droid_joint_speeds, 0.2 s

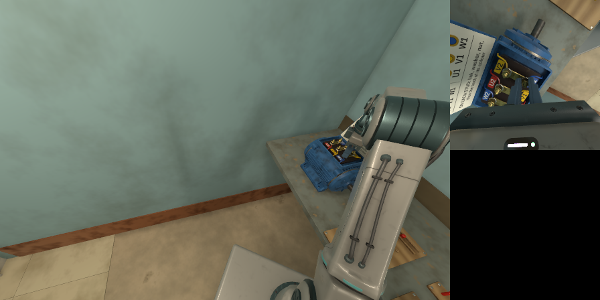R joints 0 40 -15 79 11 63 93, 648 -99 208, 0 0 -100, -94 34 0, 12. Torso joints 546. Base. Camera -2 181 750, 64 26 -73, 38 -92 0

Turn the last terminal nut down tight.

[-0.31, 0.07, -0.52, 0.01, 0.38, 0.05, 1.97, 1.00, 0.000, 0.000, 0.000, 0.00]
